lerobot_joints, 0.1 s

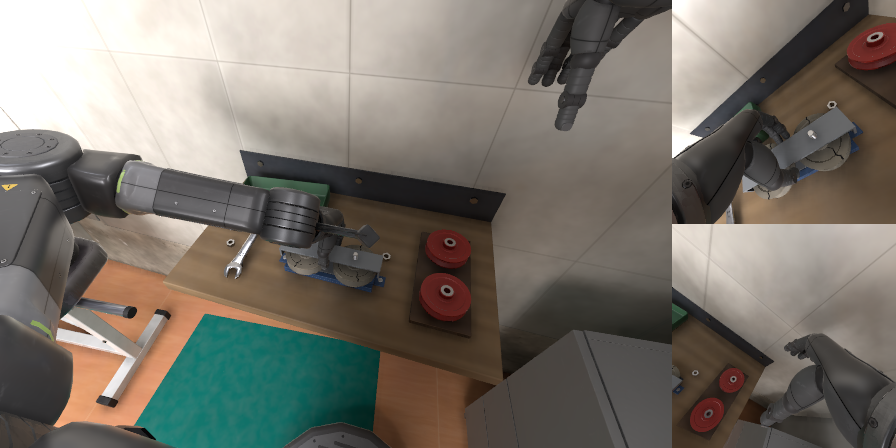R joints 116 37 -74 99 -99 100 -120, 473 -160 1264, 0 0 -100, 100 0 0, 96, tips 15 -12 123, 21 106 124, 4 106 125, -13 107 122, -28 104 102. L joints 90 44 -102 126 44 -75 89, 429 107 944, 0 0 -100, -100 4 0, 46, tips 15 -15 124, 23 -76 125, 6 -76 125, -10 -40 66, -21 -40 60. Torso joints 321. Base. Head 14 46. Camera 81 -2 1415, 66 18 -73, 24 -97 -2
{"right_j1.pos": 116.0, "right_j2.pos": 36.5, "right_j3.pos": -74.2, "right_j4.pos": 99.0, "right_j5.pos": -99.0, "right_j6.pos": 100.3, "right_j7.pos": -120.2, "right_grip.pos": 100, "right_thumb_x.pos": 14.9, "right_thumb_y.pos": -12.0, "right_thumb_z.pos": 123.1, "right_index_x.pos": 21.1, "right_index_y.pos": 105.7, "right_index_z.pos": 124.2, "right_middle_x.pos": 3.9, "right_middle_y.pos": 106.3, "right_middle_z.pos": 125.3, "right_ring_x.pos": -12.5, "right_ring_y.pos": 106.7, "right_ring_z.pos": 121.6, "right_little_x.pos": -28.2, "right_little_y.pos": 104.4, "right_little_z.pos": 102.2, "left_j1.pos": 89.9, "left_j2.pos": 43.8, "left_j3.pos": -102.3, "left_j4.pos": 125.6, "left_j5.pos": 43.8, "left_j6.pos": -75.3, "left_j7.pos": 89.0, "left_grip.pos": 48, "left_thumb_x.pos": 14.7, "left_thumb_y.pos": -15.2, "left_thumb_z.pos": 124.4, "left_index_x.pos": 23.5, "left_index_y.pos": -76.5, "left_index_z.pos": 125.5, "left_middle_x.pos": 6.5, "left_middle_y.pos": -75.6, "left_middle_z.pos": 125.3, "left_ring_x.pos": -9.5, "left_ring_y.pos": -40.1, "left_ring_z.pos": 66.2, "left_little_x.pos": -21.3, "left_little_y.pos": -39.6, "left_little_z.pos": 59.7, "t1.pos": 321.4, "forward.pos": 0.0, "left.pos": 0.0, "turn_left.pos": 0.0, "pan.pos": 14.0, "tilt.pos": 45.9}

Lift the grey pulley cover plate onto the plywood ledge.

{"right_j1.pos": 116.0, "right_j2.pos": 36.5, "right_j3.pos": -74.2, "right_j4.pos": 99.0, "right_j5.pos": -99.0, "right_j6.pos": 100.3, "right_j7.pos": -120.2, "right_grip.pos": 100, "right_thumb_x.pos": 14.9, "right_thumb_y.pos": -12.0, "right_thumb_z.pos": 123.1, "right_index_x.pos": 21.1, "right_index_y.pos": 105.6, "right_index_z.pos": 124.2, "right_middle_x.pos": 3.9, "right_middle_y.pos": 106.3, "right_middle_z.pos": 125.3, "right_ring_x.pos": -12.6, "right_ring_y.pos": 106.7, "right_ring_z.pos": 121.6, "right_little_x.pos": -28.2, "right_little_y.pos": 104.3, "right_little_z.pos": 102.2, "left_j1.pos": 89.9, "left_j2.pos": 43.8, "left_j3.pos": -102.2, "left_j4.pos": 125.6, "left_j5.pos": 43.8, "left_j6.pos": -75.3, "left_j7.pos": 89.0, "left_grip.pos": 40, "left_thumb_x.pos": 14.7, "left_thumb_y.pos": -19.2, "left_thumb_z.pos": 124.4, "left_index_x.pos": 23.5, "left_index_y.pos": -71.5, "left_index_z.pos": 125.5, "left_middle_x.pos": 6.5, "left_middle_y.pos": -70.6, "left_middle_z.pos": 125.3, "left_ring_x.pos": -9.5, "left_ring_y.pos": -40.1, "left_ring_z.pos": 66.0, "left_little_x.pos": -21.1, "left_little_y.pos": -39.1, "left_little_z.pos": 59.4, "t1.pos": 321.4, "forward.pos": 0.0, "left.pos": 0.0, "turn_left.pos": 0.0, "pan.pos": 14.0, "tilt.pos": 45.9}
